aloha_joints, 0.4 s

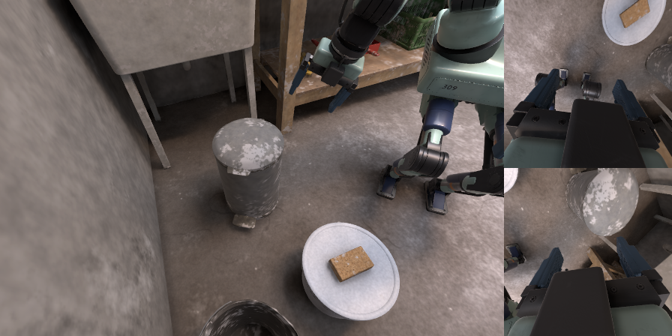R joints 9 13 -15 102 -42 46 -3, 305 -460 590, -8 -34 -93, 11 -94 33, 94. L joints -45 37 -14 91 -20 54 43, 359 -54 599, 0 0 -100, 0 -100 0, 94. Torso joints 29. Camera 798 -385 919, -56 -29 -78, -41 91 -4
[-0.780, 0.640, -0.241, 1.583, -0.350, 0.943, 0.752, 1.00, 0.160, 0.233, -0.263, 1.786, -0.727, 0.811, -0.054, 1.00, 0.029]

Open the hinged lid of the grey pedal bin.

[-0.779, 0.641, -0.241, 1.583, -0.350, 0.943, 0.752, 1.00, 0.052, 0.565, -0.377, 1.582, -1.106, 0.839, 0.279, 1.00, 0.029]
